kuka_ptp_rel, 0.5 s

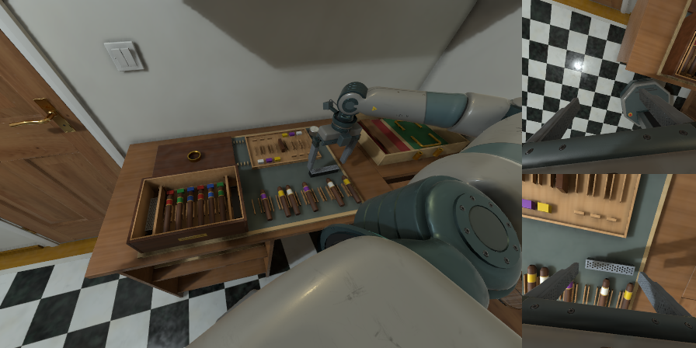R joints 110 98 -119 124 -97 84 -131, 357 -543 906, 0 1 -100, -38 -93 -1, 128. L joints -27 128 27 119 118 -70 42, 482 374 1103, 0 0 -100, 0 -100 0, 128. Torso joints 715. Base. Head -37 50. Camera 114 -47 1435, 51 -38 -77, -60 -80 0

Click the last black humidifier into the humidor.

R: PTP_REL {A1 -0.46, A2 0.01, A3 0.35, A4 -0.04, A5 -0.01, A6 -0.15, A7 -0.06}
L: PTP_REL {A1 0.12, A2 -0.01, A3 0.01, A4 0.06, A5 0.04, A6 -0.06, A7 0.03}
